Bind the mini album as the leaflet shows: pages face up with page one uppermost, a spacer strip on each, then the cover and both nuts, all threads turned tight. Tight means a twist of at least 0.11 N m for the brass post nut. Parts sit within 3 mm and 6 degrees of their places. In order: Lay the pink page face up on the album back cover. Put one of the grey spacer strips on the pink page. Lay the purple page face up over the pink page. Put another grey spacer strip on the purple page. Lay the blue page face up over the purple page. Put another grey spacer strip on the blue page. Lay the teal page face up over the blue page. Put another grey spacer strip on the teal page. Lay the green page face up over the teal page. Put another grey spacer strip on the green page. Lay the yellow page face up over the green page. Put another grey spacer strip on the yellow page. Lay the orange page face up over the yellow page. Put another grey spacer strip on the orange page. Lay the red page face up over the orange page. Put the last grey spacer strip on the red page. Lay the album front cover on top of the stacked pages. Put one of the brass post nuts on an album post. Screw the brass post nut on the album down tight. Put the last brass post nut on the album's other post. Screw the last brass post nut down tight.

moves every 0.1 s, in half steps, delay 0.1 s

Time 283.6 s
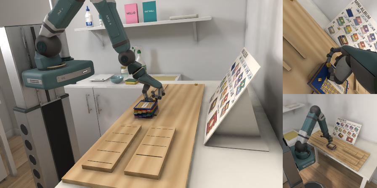C519 R503592491495600501598505479000t508536606i528557608m506545569e443457500

Rt508507497
Rt509507496i495492495
Ri495492494
Rt510507495i495492494
Ri495492494
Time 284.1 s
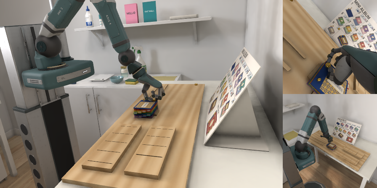C519 R503592491495600501598505479001t510536607i526558609m506545569e443457500

Rt511508495i495492495
Rt510509495
Rt510509495
Rt506508496i500491496
Rt505503498i500497498
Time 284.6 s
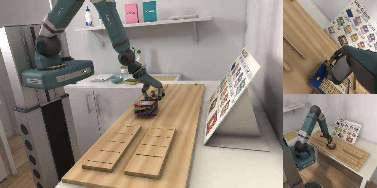C519 R503592491495600501598505479003t517534606i519559608m506545569e443457500

Rt504498499i499504499
Rt504496500i499506500
hold
Rt500498500
Rt498500500i501501500
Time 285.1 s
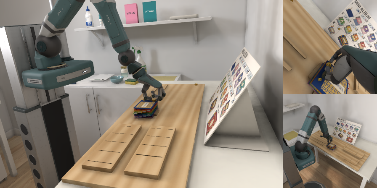C519 R503592491495600501598505479010t520530606i518565608m506545569e443457500

hold
Rt500499500i499500500m500500501
Rt499499500m500499504
Rt498498500i499501499m500499505
Rm500500502
